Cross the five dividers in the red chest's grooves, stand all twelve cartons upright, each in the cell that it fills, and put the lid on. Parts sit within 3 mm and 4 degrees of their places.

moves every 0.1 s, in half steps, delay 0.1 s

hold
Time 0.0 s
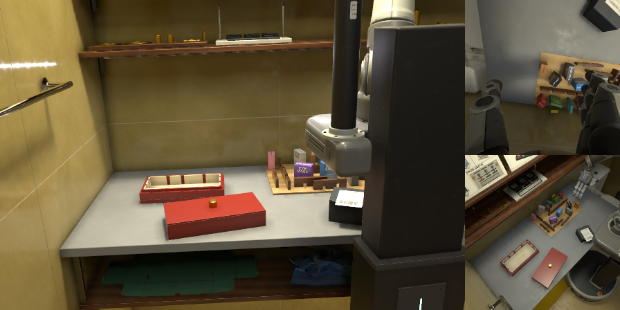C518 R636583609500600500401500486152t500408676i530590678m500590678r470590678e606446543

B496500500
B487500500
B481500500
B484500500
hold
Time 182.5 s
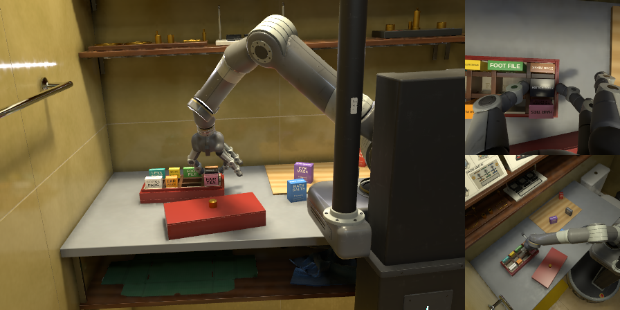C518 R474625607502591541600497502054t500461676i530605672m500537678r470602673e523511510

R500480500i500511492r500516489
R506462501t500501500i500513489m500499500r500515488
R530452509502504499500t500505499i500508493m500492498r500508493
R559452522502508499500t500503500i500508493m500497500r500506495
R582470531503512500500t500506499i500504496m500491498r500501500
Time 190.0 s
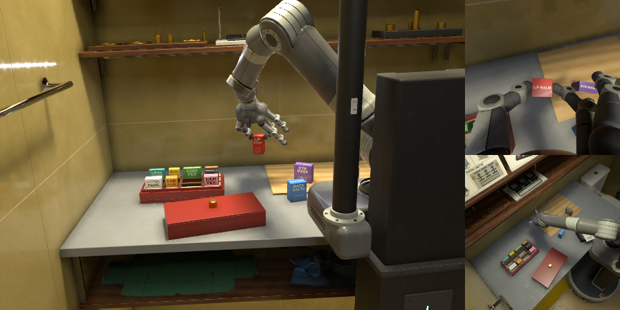C518 R516601627519581556596496472035t500469676i530600673m500528678r470601674e530502504

R399498468500488500500
R398498467501488502500
R397498468501488502500
R399498471500488500500e479520494
R401498470498490501500
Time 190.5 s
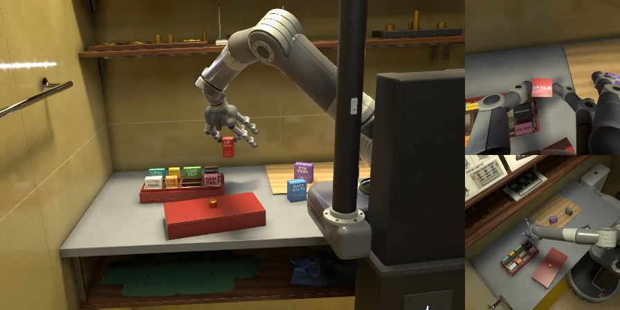C518 R487600619513581558598497483035t500469676i530600673m500528678r470601674e524508499

R399500468498490501500
R398500467500488500500
R398500470500488500500
R399500471501488502500
R402506472501488502500
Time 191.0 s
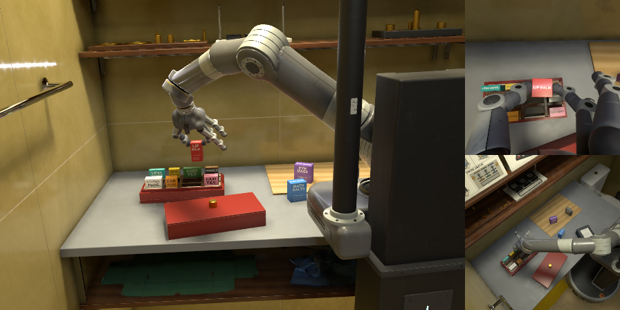C518 R459600611507581558600496493035t500469676i530600673m500528678r470601674e516516498

R402518469498488501500
R421536476498490501500
R456556487
R486560496
R499548498
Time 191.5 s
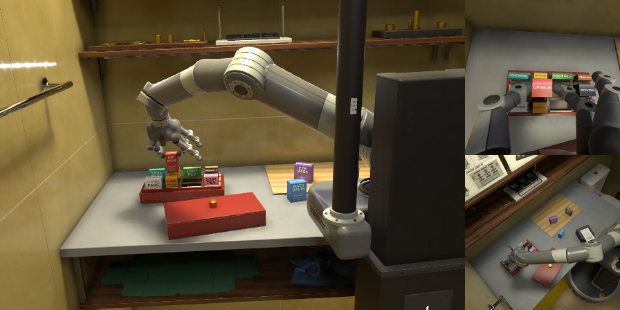C518 R439610605503581559600496500035t500469676i530600673m500528678r470601674e508528500

R501528502
R500512500
hold
hold
hold
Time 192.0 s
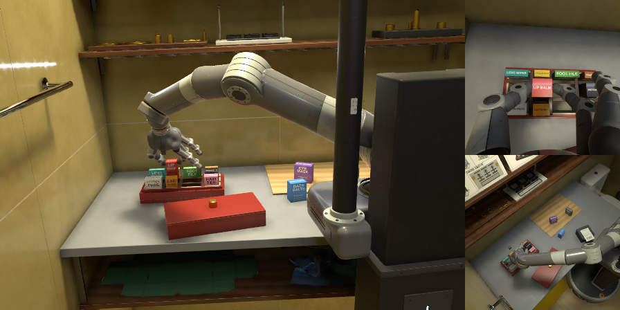C518 R439615605502581559600497501035t500469676i530600673m500528678r470601674e506531500

R502506499502500499500t500506498m500493498
R502516499
R502526499
R503530500
R501530502
